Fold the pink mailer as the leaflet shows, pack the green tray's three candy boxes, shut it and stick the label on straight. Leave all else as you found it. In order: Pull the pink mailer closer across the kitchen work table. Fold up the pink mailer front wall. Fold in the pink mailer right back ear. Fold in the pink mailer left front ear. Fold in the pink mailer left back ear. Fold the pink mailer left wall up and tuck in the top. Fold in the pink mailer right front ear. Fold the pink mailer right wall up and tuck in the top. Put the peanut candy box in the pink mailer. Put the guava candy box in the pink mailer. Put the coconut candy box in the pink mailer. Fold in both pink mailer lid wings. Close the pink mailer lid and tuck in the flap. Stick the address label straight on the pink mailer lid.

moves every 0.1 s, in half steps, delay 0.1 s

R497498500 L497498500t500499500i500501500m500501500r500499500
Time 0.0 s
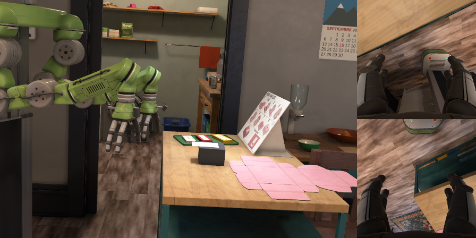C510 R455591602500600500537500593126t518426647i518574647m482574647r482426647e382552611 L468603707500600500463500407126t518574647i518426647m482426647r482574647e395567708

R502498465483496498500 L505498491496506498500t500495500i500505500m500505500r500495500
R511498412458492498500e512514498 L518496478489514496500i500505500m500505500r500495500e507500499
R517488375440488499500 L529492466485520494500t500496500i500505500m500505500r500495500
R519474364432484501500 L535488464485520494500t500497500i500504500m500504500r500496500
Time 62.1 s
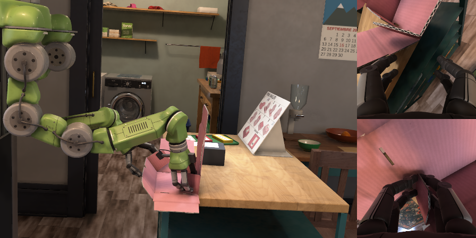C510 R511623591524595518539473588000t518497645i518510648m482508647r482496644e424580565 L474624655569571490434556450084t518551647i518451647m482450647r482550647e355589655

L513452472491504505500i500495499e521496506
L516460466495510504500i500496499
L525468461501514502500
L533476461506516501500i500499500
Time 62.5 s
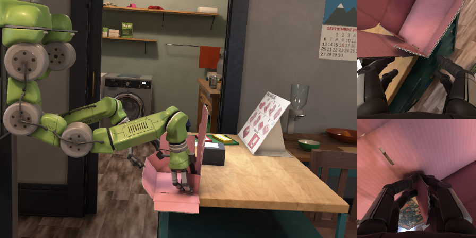C510 R511623591524595518539473588000t518497645i518510648m482508647r482496644e424580565 L475614649567572483431552450089t518551647i518446646m482450647r482550647e359589656

L525490474
Li500501501
L506504498500502500500i500502501
Li500503501
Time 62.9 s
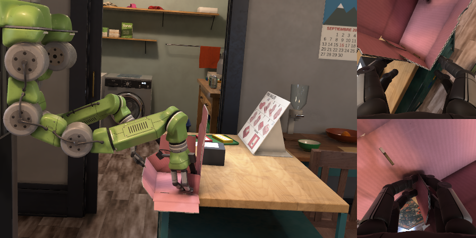C510 R511623591524595518539473588000t518497645i518510648m482508647r482496644e424580565 L478611644566572481429554455089t518551647i518445646m482450647r482550647e365589657

Li500503500
Li500504500
Li500504500
Li500504500
L507506499i500504500
Li500505500
hold
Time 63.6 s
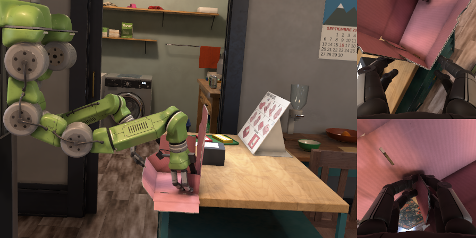C510 R511623591524595518539473588000t518497645i518510648m482508647r482496644e424580565 L478611644567572481429554455087t518551647i518448646m482450647r482550647e364589657

hold
L524500501504506499500
L541494500506512498500i500503501
L545488492506514498500
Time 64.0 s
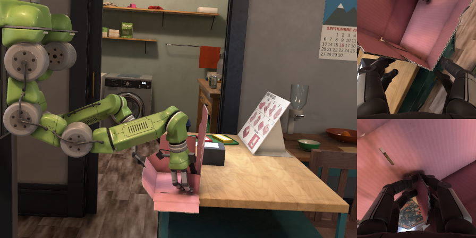C510 R511623591524595518539473588000t518497645i518510648m482508647r482496644e424580565 L481611645567572480428555458084t518551647i518451646m482450647r482550647e366590657

L539484484503514497500
L536486478500516503500i500499500
L540492476497518505500t500498500
L542506479496520511500
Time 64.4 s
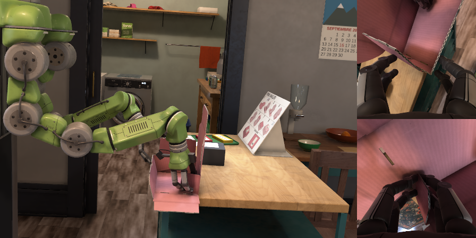C510 R511623591524595518539474588000t518497645i518510648m482508647r482496644e424580565 L487608641564572474424556467087t518553646i518450647m482450647r482550647e375590657

L541522487497522518500t501497500
L536526497500522528500
L529528505506520536500
L524526504516516539500t500497501
